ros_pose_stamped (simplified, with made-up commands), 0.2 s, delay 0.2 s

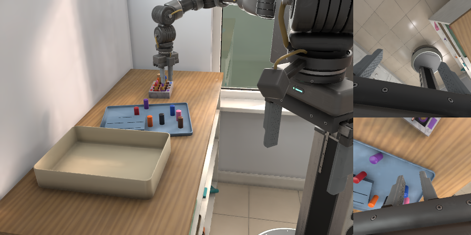R 318 -633 992, 0 -1 -100, -97 -23 0, 30. L 562 394 1260, 0 0 -100, 0 -100 0, 110. Base. Camera 868 658 1519, -37 -81 -46, -90 43 -3
right_pose: {position: {x: 0.3181, y: -0.6325, z: 0.9921}, orientation: {x: 0.783, y: -0.622, z: 0.005, w: 0.004}}
right_gripper: {position: 0.0299}
left_pose: {position: {x: 0.5621, y: 0.3936, z: 1.2596}, orientation: {x: -1.000, y: 0.000, z: 0.000, w: 0.000}}
left_gripper: {position: 0.1100}
base: {forward: 0.0000, left: 0.0000, turn_left: 0.000}

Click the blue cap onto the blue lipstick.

right_pose: {position: {x: 0.3392, y: -0.5421, z: 0.9832}, orientation: {x: 0.783, y: -0.622, z: 0.001, w: 0.001}}
left_pose: {position: {x: 0.5626, y: 0.3934, z: 1.2594}, orientation: {x: -1.000, y: 0.000, z: 0.000, w: 0.000}}
base: {forward: 0.0001, left: 0.0000, turn_left: 0.000}
